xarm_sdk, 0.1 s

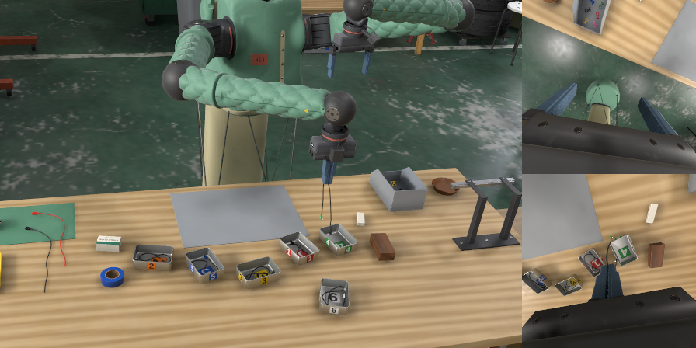R 976 -186 201, -1 0 -100, 14 99 -1, 2. L 631 45 343, 0 0 -100, 0 -100 0, 110. Camera 2277 -999 1123, -77 37 -52, 38 92 8
right.set_servo_cartesian([976.1, -186.3, 201.1, -179.7, -0.4, 171.7])
right.set_gripper_position(13)
left.set_servo_cartesian([630.8, 45.2, 343.1, -179.9, 0.1, 0.0])
left.set_gripper_position(850)

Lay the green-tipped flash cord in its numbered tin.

right.set_servo_cartesian([998.3, -156.5, 201.3, -180.0, -0.2, 180.7])
right.set_gripper_position(30)
left.set_servo_cartesian([630.7, 46.0, 343.3, -179.9, 0.1, 0.0])
